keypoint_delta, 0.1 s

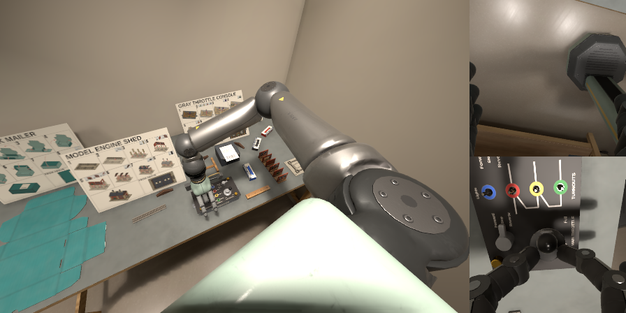R -134 651 330, 2 100 -2, 44 -2 -90, 15, tips 0 -17 145, 23 79 144, 0 16 146, -23 79 145. L -547 358 -134, 0 100 0, 82 0 57, 126, tips 0 76 145, 23 -74 147, 0 -74 147, -23 -74 147. Base. Head -34 49. Camera 741, 0 75 66, 100 0 0

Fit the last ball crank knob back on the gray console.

R500505500506499487493500514t500505498i500500500m500492497r500500500 L501500500499499500499499500 B500500500
